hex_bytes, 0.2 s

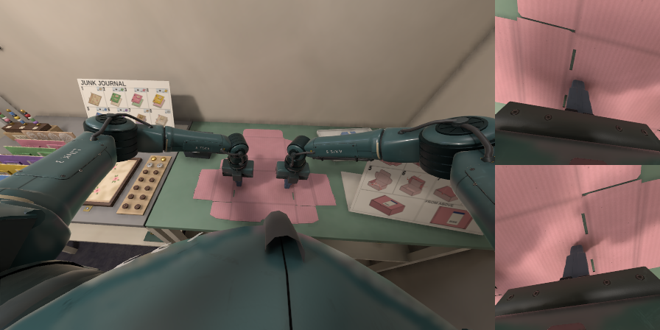R 160 562 369, 0 100 1, 100 0 -6, 0. L -35 562 380, -1 100 0, 100 1 -7, 0. Base. Head 9 50. Camera 577, 0 76 65, 100 0 0

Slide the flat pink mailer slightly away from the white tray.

6A17147FF8027F9872FFF7097197CF7EC80685FFFF8057FD7FE800800
